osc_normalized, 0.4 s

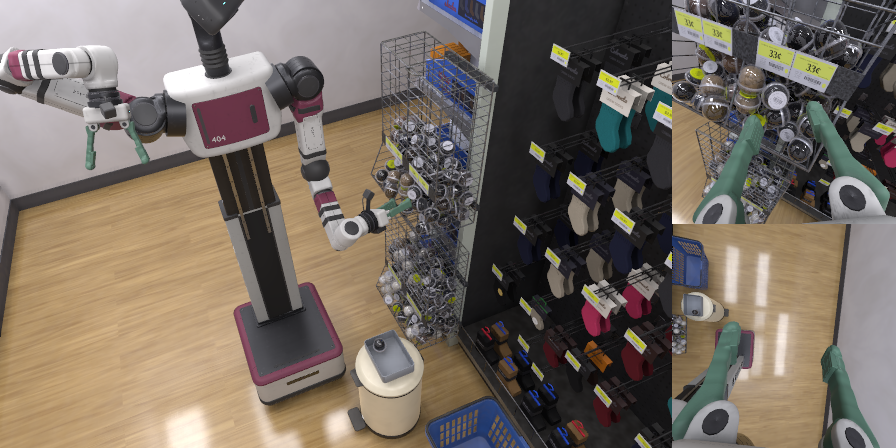R 253 -281 1382, 41 -16 -90, -15 -98 10, 100. L 248 413 976, -33 94 -12, 79 35 50, 56. Camera 1276 -99 1990, -70 21 -69, 36 93 -9

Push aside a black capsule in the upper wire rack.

[0.000, 0.000, 0.000, 0.000, 0.000, 0.000, -1.00, -0.029, -0.009, -0.016, -0.055, 0.037, 0.101, -0.11]
